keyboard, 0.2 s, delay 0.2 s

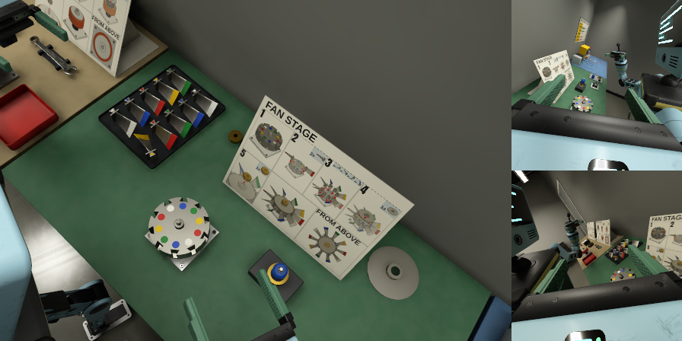R 9 562 81, -44 7 90, 86 31 40, 110. L -362 538 503, 82 7 -57, -56 -16 -81, 110. Base. Camera 1828, 8 89 45, 100 -9 0

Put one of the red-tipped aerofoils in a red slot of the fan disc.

L> d32 f25 w6 k5 j2 x58
